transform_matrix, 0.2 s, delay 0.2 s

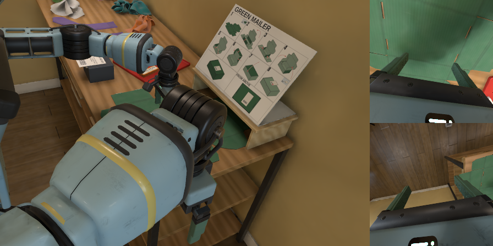R 403 -442 298, 0 0 -100, 0 100 0, 110. L 639 45 87, 0 1 -100, 2 100 1, 110. Base. Camera 226 -678 747, 44 62 -65, 86 -49 12
right matrix: -1.000 -0.001 0.001 0.403 -0.001 1.000 0.000 -0.442 -0.001 0.000 -1.000 0.298; gripper: 0.110
left matrix: -1.000 0.016 0.000 0.639 0.016 1.000 0.012 0.045 0.000 0.012 -1.000 0.087; gripper: 0.110
base: 0.000 0.000 0.000

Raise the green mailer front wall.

right matrix: -1.000 -0.001 0.001 0.403 -0.001 1.000 -0.001 -0.442 -0.001 -0.001 -1.000 0.298
left matrix: -1.000 0.017 0.000 0.639 0.017 1.000 0.012 0.044 0.000 0.012 -1.000 0.033
